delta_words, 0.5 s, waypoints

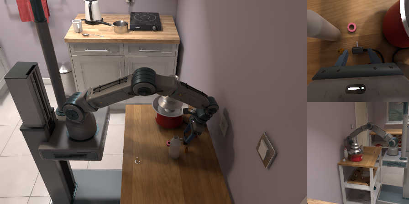R 212 922 868, -36 93 0, -1 0 100, 62. Base. Camera 975, 2 63 78, 100 -4 0

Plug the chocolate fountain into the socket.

R down 16 tipaway 0 B500500500
